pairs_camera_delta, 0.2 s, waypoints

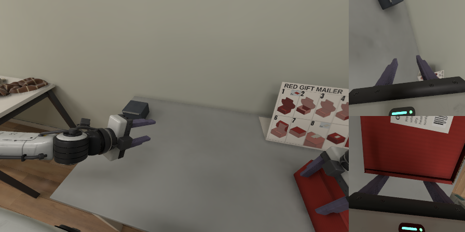R 473 256 477, 0 74 67, -25 65 -72, 110. L -98 55 536, 51 -6 86, 32 -91 -25, 60. Base. Head 18 42. Camera 591, 0 -74 -67

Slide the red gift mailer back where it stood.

R: position x=+30 y=+11 z=-13 rotation rx=-0.1 ry=+0.2 rz=+0.0 grip=-1 | L: position x=+0 y=+0 z=+0 | base forward=+0 left=+0 turn_left=+0.0
